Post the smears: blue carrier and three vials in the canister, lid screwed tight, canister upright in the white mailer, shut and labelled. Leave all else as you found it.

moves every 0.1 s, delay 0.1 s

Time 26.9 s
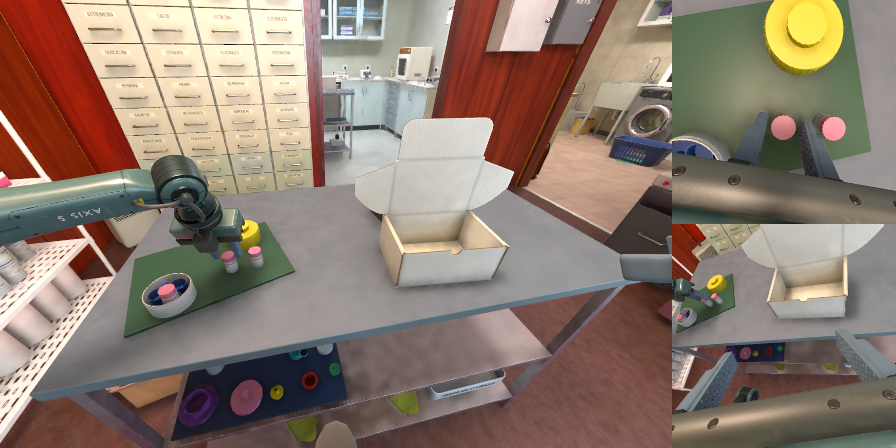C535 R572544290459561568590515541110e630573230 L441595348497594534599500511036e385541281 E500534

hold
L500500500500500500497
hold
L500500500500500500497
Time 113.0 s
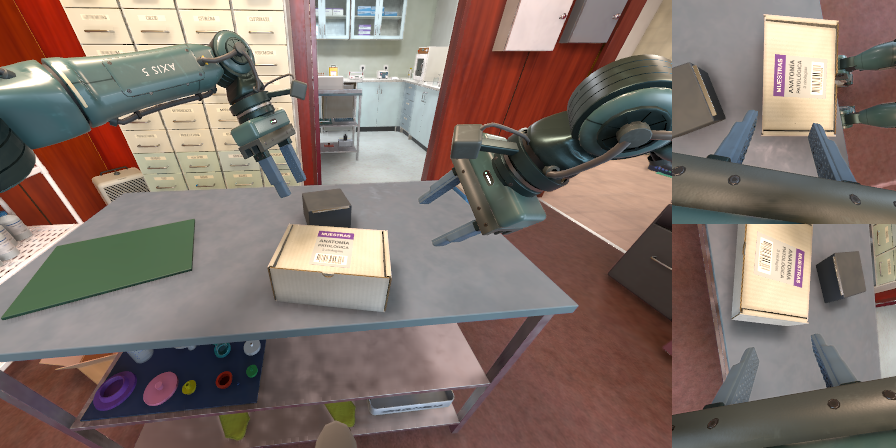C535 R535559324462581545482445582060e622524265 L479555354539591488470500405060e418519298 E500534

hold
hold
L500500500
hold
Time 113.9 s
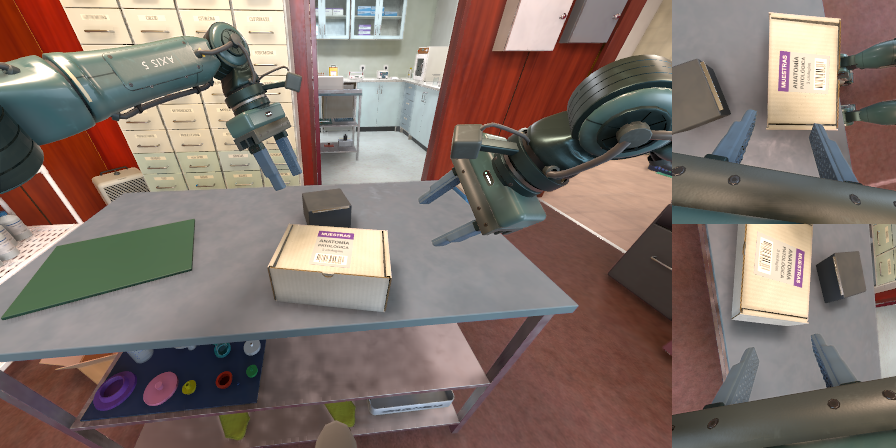C535 R535559324462581545482445582060e622524265 L478554356539591488470500405060e419518298 E500534

done
